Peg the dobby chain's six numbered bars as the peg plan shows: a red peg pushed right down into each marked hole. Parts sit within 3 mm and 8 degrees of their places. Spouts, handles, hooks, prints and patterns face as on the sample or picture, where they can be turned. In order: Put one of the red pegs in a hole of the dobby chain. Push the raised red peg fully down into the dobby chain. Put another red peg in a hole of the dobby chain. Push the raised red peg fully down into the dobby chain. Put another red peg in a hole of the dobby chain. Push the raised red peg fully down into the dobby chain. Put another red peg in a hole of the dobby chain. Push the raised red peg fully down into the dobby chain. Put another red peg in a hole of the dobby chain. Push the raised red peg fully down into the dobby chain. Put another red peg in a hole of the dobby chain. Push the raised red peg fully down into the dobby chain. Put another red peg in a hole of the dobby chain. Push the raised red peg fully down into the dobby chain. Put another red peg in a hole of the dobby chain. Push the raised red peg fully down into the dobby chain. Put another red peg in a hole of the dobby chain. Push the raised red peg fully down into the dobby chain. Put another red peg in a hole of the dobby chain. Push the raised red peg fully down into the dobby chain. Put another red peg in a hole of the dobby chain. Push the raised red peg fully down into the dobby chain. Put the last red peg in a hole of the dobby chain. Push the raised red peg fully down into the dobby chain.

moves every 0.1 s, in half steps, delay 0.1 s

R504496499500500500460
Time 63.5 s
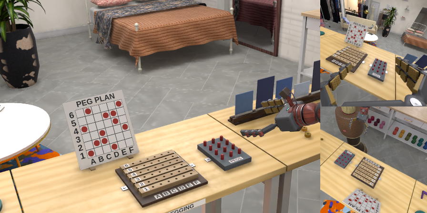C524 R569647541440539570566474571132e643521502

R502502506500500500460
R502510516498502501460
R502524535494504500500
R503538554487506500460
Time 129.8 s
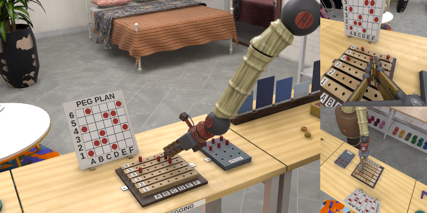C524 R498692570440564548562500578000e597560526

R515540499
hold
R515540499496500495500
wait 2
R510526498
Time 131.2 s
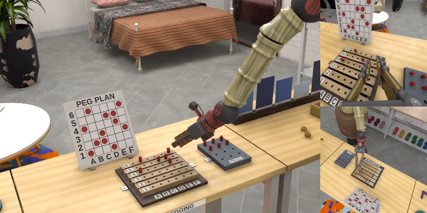C524 R513684578445566551568500573018e608550529

R602500552502520499500
R604498552502520499500
R603498550500518500500
R602498552500518500500
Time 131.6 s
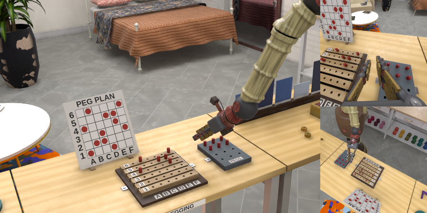C524 R534684588452566558577500564018e617546533

R602500552502518499500
R594510549502516499500
R583522542500512500500
R556530526500508500500
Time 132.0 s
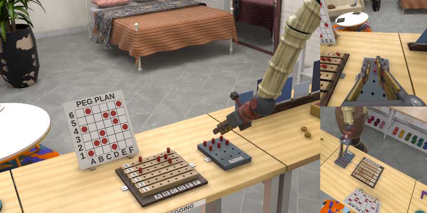C524 R552685598457566562583500556018e623545536

R528526513
R510516503502502499500
hold
hold
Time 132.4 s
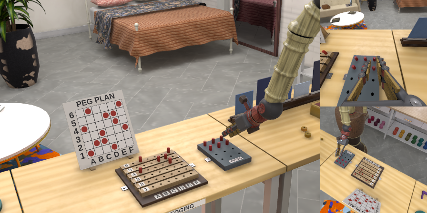C524 R560691601460566564585500553018e623549539

hold
R503502501
R503510501
R502522499
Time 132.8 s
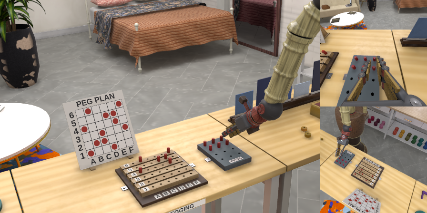C524 R560692601460566564585500553018e622550539

R502528499
R504526499
R504516499
R504504499
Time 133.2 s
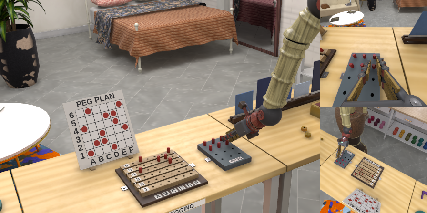C524 R560698601460566564585500553018e619554540

hold
hold
R502496499500500500482
hold
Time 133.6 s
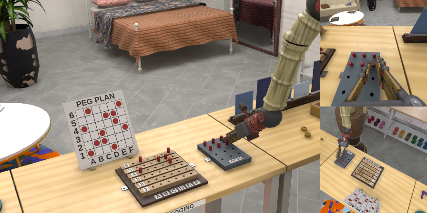C524 R560698601460566564585500553018e619554540

hold
hold
hold
hold
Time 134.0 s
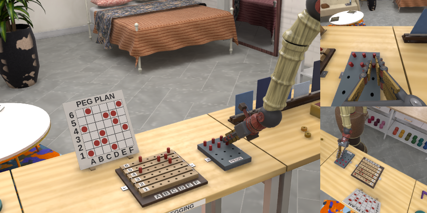C524 R560698601460566564585500553012e619554540

hold
hold
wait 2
R504486499
R504472499
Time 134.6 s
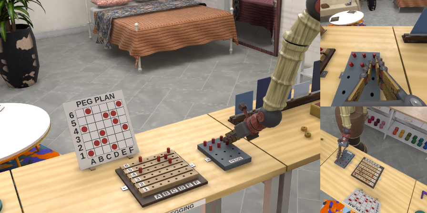C524 R560698601460566564585500553011e619554540

R499450498
R494436496500498500500
R477436483500496500500
R457448469500492500500
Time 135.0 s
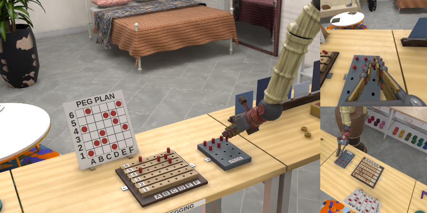C524 R558688600459565564584500554011e624545537

R434470454500490500500
R421488446500486500500
R415496442500484500500
R417496441498484501500
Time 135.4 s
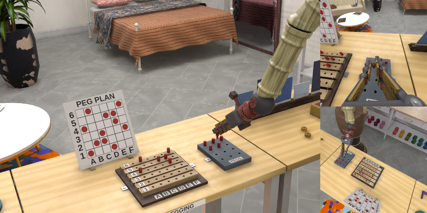C524 R544683591455566560580499560011e619544531

R419494440498482501500
R419496440499480503500
R417496441501480502500
R415496442501482502500
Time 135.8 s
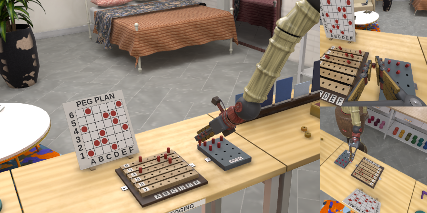C524 R528683580449566555573500568011e614546528

R415494442498482501500
R417496441498482501500
R417496443498484501500
R419498442501484502500
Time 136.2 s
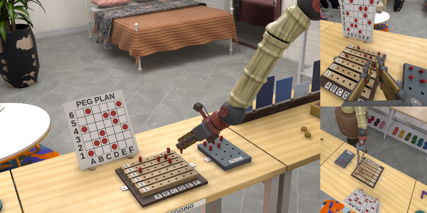C524 R509683568442566548564500577011e607550524

R425508446501486502500
R439520454500490500500
R462526471498494501500
R485524488
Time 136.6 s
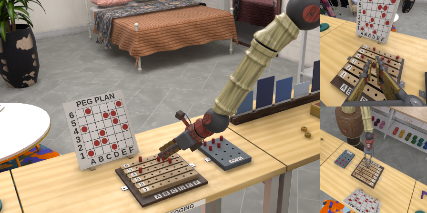C524 R492686556438566543556499583011e597557519

R501512497
hold
hold
hold
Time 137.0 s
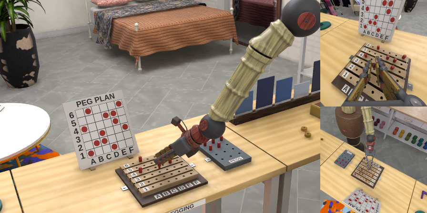C524 R491689555437566542556500583011e596559519

R503504501
R501510502
R503516501
R504516501
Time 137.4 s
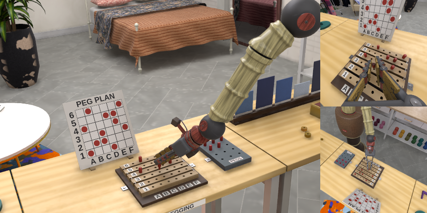C524 R490691555438566542556500583011e596560520

R506514500
R508510499
R510510498
R510512498
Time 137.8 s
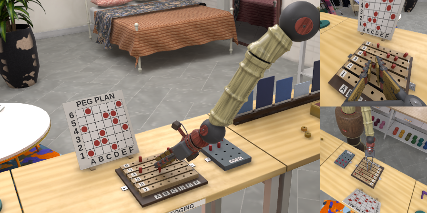C524 R490693555437565542556500583011e595562520

hold
hold
hold
R506502500
R503498501499500498510
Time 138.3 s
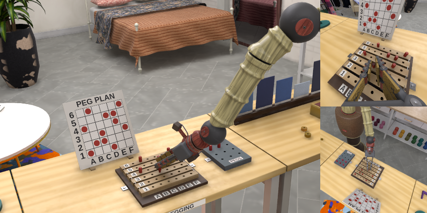C524 R491694555437565542556500583011e595563520

R503498501499500498507
hold
hold
hold
hold
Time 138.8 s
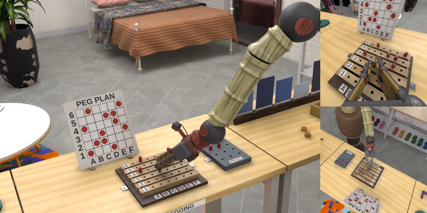C524 R491694555437566542556500583011e595563520

hold
hold
R504492499
R504484499
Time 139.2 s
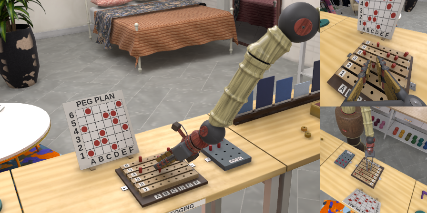C524 R491695555437566542556500583018e595563520

R504474499500500500482
R504470499
R502472499
R500480500
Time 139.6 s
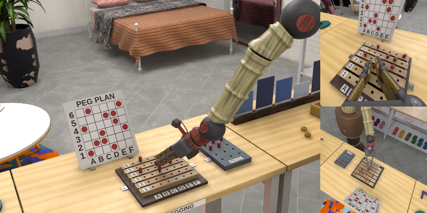C524 R491690555438566542556500583004e596559520

R496486501
R494492502
R494496500
R496500499
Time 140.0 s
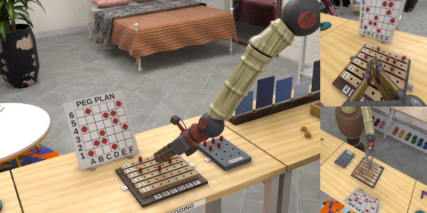C524 R489688555438566542556500583000e596558520

R497502499
R500502500
R504506501
R506512500
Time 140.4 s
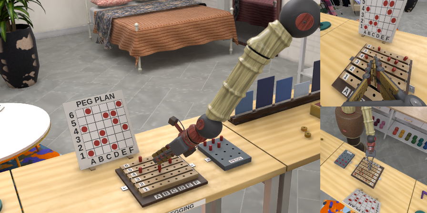C524 R488689555438566542556500583000e595559520

R510522498
R513534500
R513540500
R511538500
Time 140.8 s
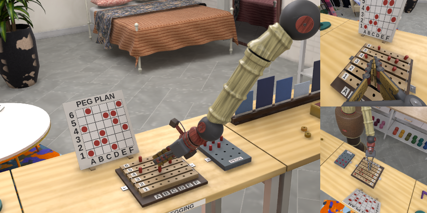C524 R489692555437565542556500583000e594562520

R515538499
R515540501
hold
hold
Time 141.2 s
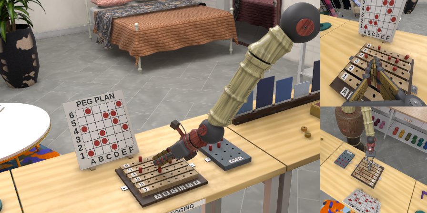C524 R488692555436564543556501583000e594563520

R511528500
R509512501498500494518
R507488502
R511462507
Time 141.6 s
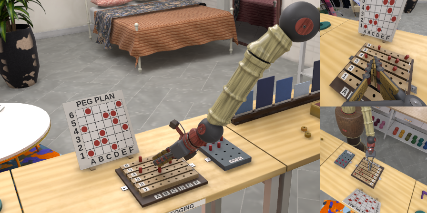C524 R488692555437566542556500583000e594562520

R533450522500504500500
R560454536501508502500
R584478548500512500500
R586490556500514500500
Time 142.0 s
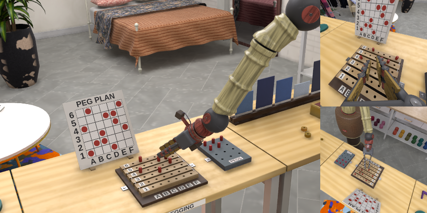C524 R496685561439565544559500581018e600555521

R590498559500514500500
R590498561500516500500
R592498560500518500500
R591498558502520499500
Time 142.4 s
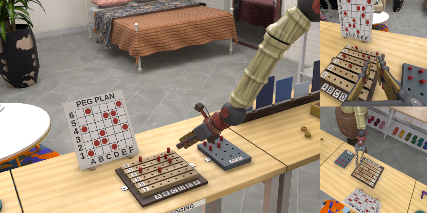C524 R515684573444566550567501574018e608551525

R592498560502520499500
R592498560500518500500
R590498561500518500500
R590500559502516499500
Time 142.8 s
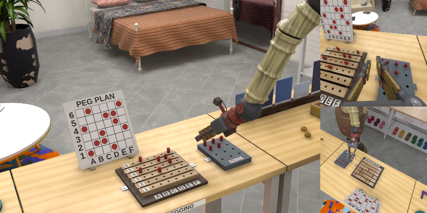C524 R534684585450566557576501565018e616548530

R583512553501514497500
R570522547500510500500
R547530530500506500500
R522526513502504499500
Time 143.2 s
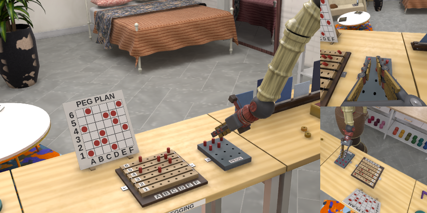C524 R549688596455566561581501559018e622548535

R507514502
hold
hold
hold
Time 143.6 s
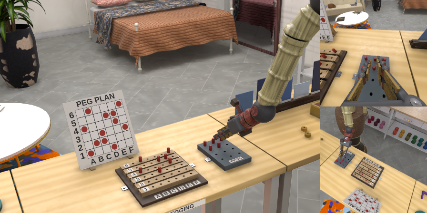C524 R551691597456565562582500558018e620550536

R504502501
R502510499
R502522499
R502526499
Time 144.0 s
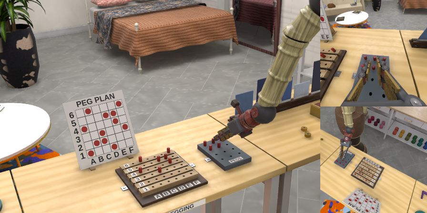C524 R551693597457565562582500558018e620551536

R504524499
R502514499
hold
R504500499
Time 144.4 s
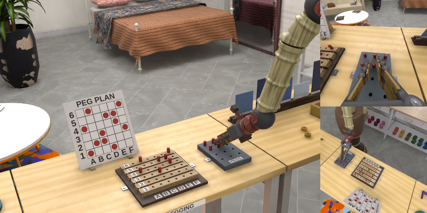C524 R551698597456565562582500558018e617555537

hold
R504498501500500500482
hold
hold
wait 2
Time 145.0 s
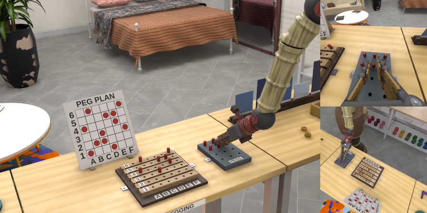C524 R551698597457565562582500558018e617556538

hold
hold
hold
hold
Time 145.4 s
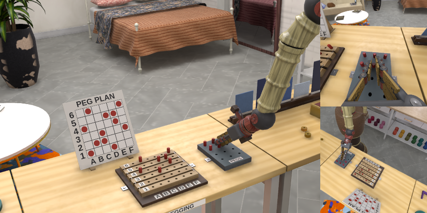C524 R551698597457565562582500558012e617556538

hold
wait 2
R502484499
R501468497
R499444496
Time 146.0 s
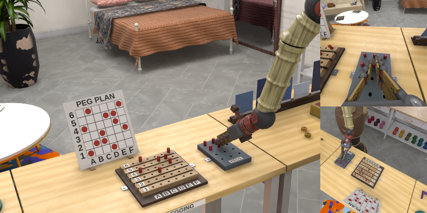C524 R551697597456565562582500558011e618555537

R490428491498496501500
R468434471498492501500
R446454451500490500500
R428476437502488499500
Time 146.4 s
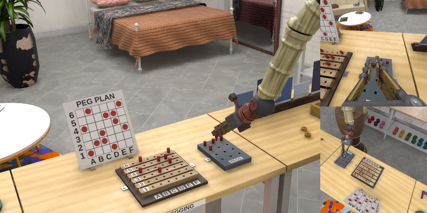C524 R544684591454566559579500562011e622545532

R417490430500484500500
R414496427499482503500
R418496426499480503500
R418494426499480503500
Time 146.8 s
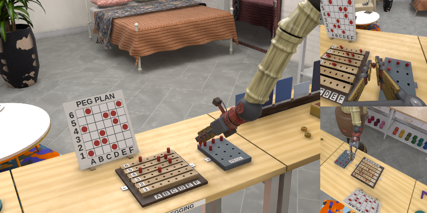C524 R526683576447566554571500570011e614547526

R418494426500480500500
R416494426500480500500
R415496424498478501500
R416496426499480503500
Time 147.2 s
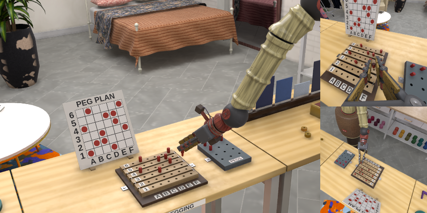C524 R508683561440566546561499580011e607550521

R418496428499482503500
R422506433499486503500
R431518440498488501500
R458528460500492500500
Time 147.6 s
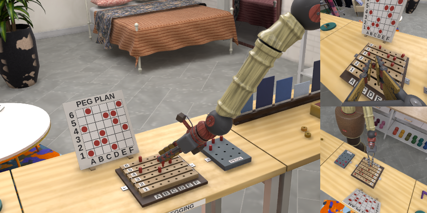C524 R492684548436566540553500585011e601554516

R482524481501494502500
R499512496
hold
hold
